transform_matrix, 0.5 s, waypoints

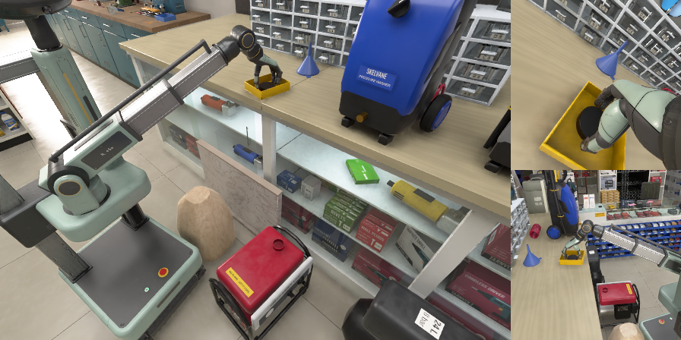R 372 733 978, 0 0 -100, 34 94 0, 73, tips 15 3 124, 21 91 125, 4 91 125, -13 91 122. Camera 948 -162 1437, -44 60 -67, 83 56 -4
matrix: -0.942 0.336 0.000 0.372 0.336 0.942 0.002 0.733 0.000 0.002 -1.000 0.978; gripper: 0.073; thumb: 0.015 0.003 0.124; index: 0.021 0.091 0.125; middle: 0.004 0.091 0.125; ring: -0.013 0.091 0.122

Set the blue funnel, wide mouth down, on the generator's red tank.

matrix: -0.942 0.336 0.000 0.372 0.336 0.942 0.002 0.733 0.001 0.002 -1.000 1.109; thumb: 0.016 0.003 0.124; middle: 0.004 0.090 0.125
